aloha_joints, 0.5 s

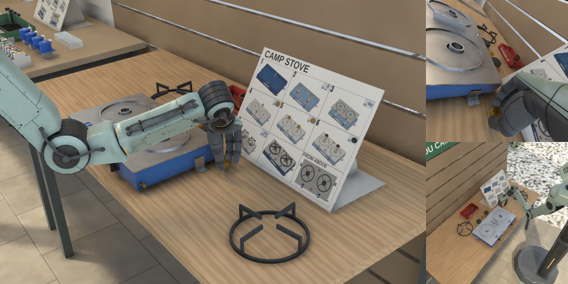R joints 28 24 83 34 -92 -64, 635 -154 858, 0 0 -100, 74 67 0, 19, tips 20 38 148, 27 76 150, 5 76 150, -16 70 145. Torso joints 662. Base. Camera -80 -1112 1558, 52 71 -47, 79 -61 -6
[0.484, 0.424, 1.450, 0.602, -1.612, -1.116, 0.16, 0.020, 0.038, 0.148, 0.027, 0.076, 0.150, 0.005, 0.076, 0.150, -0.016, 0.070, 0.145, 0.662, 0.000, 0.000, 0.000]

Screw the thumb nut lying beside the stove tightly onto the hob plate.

[0.354, 0.417, 1.666, 0.571, -1.721, -0.899, 0.03, 0.021, 0.055, 0.143, 0.026, 0.065, 0.147, 0.005, 0.069, 0.148, -0.016, 0.070, 0.145, 0.662, 0.000, 0.000, 0.000]
